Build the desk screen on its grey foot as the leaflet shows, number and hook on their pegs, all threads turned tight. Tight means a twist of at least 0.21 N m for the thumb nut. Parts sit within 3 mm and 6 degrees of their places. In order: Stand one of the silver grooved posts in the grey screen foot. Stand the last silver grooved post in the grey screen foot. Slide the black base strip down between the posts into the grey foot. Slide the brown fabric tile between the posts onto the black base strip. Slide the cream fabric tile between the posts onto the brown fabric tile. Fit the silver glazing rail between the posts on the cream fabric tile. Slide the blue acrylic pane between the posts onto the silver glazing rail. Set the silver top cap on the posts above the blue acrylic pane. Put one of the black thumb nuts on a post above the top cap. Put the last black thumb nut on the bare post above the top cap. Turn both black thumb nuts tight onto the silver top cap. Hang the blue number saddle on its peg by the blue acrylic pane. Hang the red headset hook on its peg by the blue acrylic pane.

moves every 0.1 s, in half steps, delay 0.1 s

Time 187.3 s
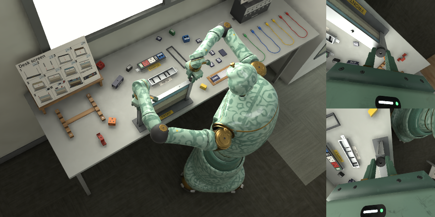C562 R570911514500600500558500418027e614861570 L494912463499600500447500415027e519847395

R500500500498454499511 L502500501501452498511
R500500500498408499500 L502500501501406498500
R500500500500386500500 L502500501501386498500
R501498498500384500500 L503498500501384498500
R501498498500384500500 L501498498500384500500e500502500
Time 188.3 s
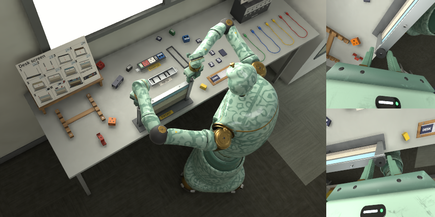C562 R570911514500600500568500573038e615852569 L495912463500600500594500467038e518850395

R501500498498384499500 L501500498500384500500
R502500501498386499500 L500500500501386498500
R502500501500384500500e503478497 L500500500500384500500
R500498500500384500500 L501498498498386499500
R501498498500384500500 L503498500500384500500
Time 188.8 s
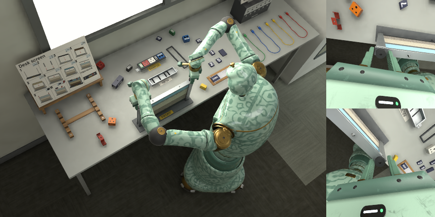C562 R570911514500600500471500596038e616848568 L495912463500600500576500564038e517852394

R500500500497384500500 L500500500500384500500
R503500500498384499500 L503500500500382500500
R502498501500384500500 L500498500500384500500
R501498498500384500500 L501498498498384499500
R501498498498384499500 L501500498498384499500e500502500
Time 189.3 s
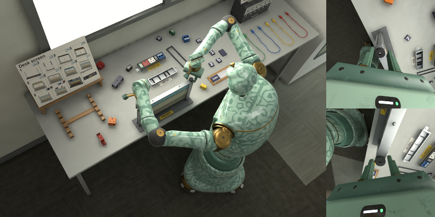C562 R570911514500600500403500523038e616845567 L494912463500600500483500598038e517855394

R500500500498384499500 L502500501500384500500
R500498500500382500500 L502498501500384500500
R501500498500384500500 L501498498500384500500
R501500498498384499500 L501498498500384500500
R502498501498384499500 L501500498501384498500
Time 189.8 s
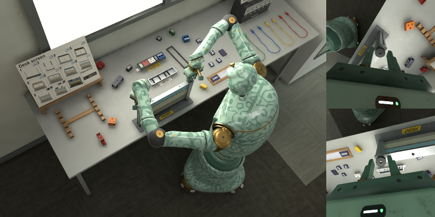C562 R570912513500600500431500427038e616842566 L495912463500600500406499534038e516857394

R502498501500384500500 L500500500500384497500
R501500498500384500500 L500500500498384499500
R501500498500392500500 L501498498500390500500
R500498500500432500500 L501500498500432500500
R500498500500472500500 L501498498500474500500
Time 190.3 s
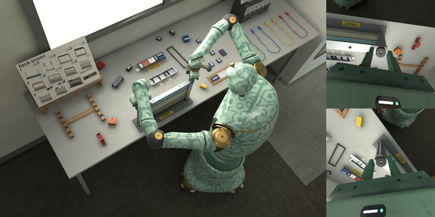C562 R570912514500600500516500401038e617840565 L494912463500600500416500446038e516861394

L502498501500496500500
hold
hold
R503498500500548500462 L501500498500546500462
R503498500500594500500e503500503 L501500498500594500500
R501500498500614500500 L500500500500614500500
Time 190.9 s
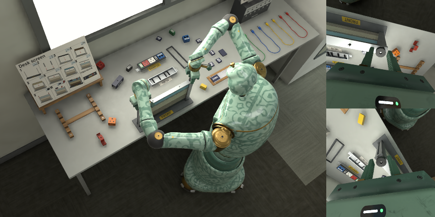C562 R570911513500600500497500400027e617841565 L495912463500600500407500463027e516860394

R500500503502616501500 L500500500500616500500
R500500503502618501500 L500500500502618501500
R500500503500616500500 L498500499500616503500
R500500503500616500500 L498500499500616503500
R502500504501618498500 L498500499500616503500
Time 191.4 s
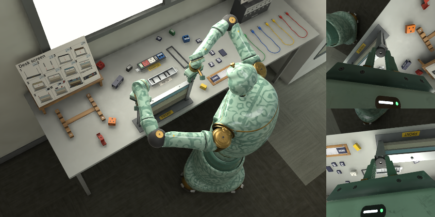C562 R570911513500600500412499452027e616843566 L495912463501600500422500562027e517856394

R502500504501616498500 L497500500500616503500
R502500504501616498500 L497500500502616501500
R502500504501616498500 L497500500503616503500
R502500504501618498500e502506504 L497500500503616503500
R502500504501616498500 L496500502503616503500
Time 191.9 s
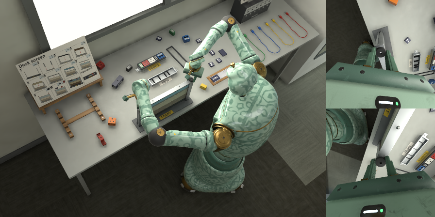C562 R570912513500600499414500552027e616846567 L495912463501600499514500599027e517853394

R503500503501616498500 L497500503503616503500
R503500503501616498500 L497500503504616501500
R503500503501616498500 L497500503503616500500
R503500503501618498500 L497500503503618500500
R504500501501618498500 L499500504503618500500
